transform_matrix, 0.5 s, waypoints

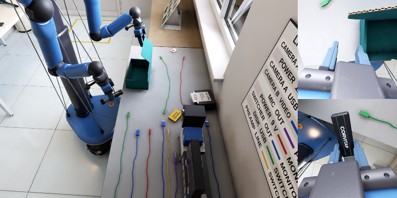R 354 -219 873, 18 11 -98, 73 -68 6, 29. L 363 300 916, 26 0 -97, 0 -100 0, 41. Base. Camera 805 -862 1720, -21 62 -75, 94 33 1
right matrix: 0.658 0.731 0.179 0.354 0.726 -0.679 0.106 -0.219 0.199 0.060 -0.978 0.873; gripper: 0.029
left matrix: 0.967 0.000 0.255 0.363 0.000 -1.000 0.000 0.300 0.255 0.000 -0.967 0.916; gripper: 0.041
base: 0.000 0.000 0.000

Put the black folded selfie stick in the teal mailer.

right matrix: 0.220 0.968 0.118 0.352 0.970 -0.230 0.077 -0.033 0.101 0.098 -0.990 0.883; gripper: 0.017
left matrix: 0.967 0.000 0.256 0.363 0.000 -1.000 0.000 0.300 0.256 0.000 -0.967 0.916
